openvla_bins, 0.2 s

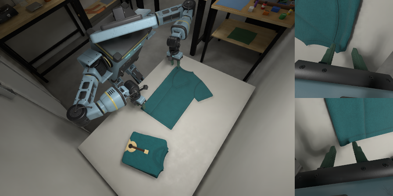R -43 55 972, 24 55 80, 75 41 -51, 45. L 225 -267 1115, 23 55 80, -75 -42 51, 45. Base. Camera 1726, -13 -50 -86

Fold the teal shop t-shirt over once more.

128 121 112 131 125 129 116 128 121 112 132 125 129 115 128 128 128
